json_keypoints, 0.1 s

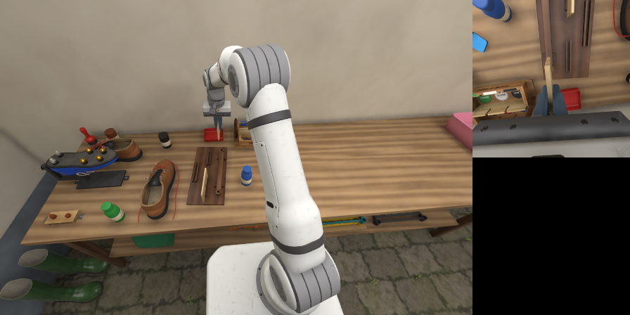R 654 166 201, 1 1 -100, 7 100 1, 5. Base. Head -5 50. Camera 0 144 761, 64 -6 -77, -9 -100 0
{"arm": {"points": [653.7, 165.5, 320.9, 653.5, 153.6, 200.8, 655.4, 178.8, 201.0]}, "base": [0.0, 0.0, 0.000], "head": [-0.086, 0.874]}

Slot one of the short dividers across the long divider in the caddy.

{"arm": {"points": [680.9, 115.5, 319.8, 682.7, 105.3, 199.8, 683.7, 125.6, 199.8]}, "base": [-0.1, 0.0, 0.000]}
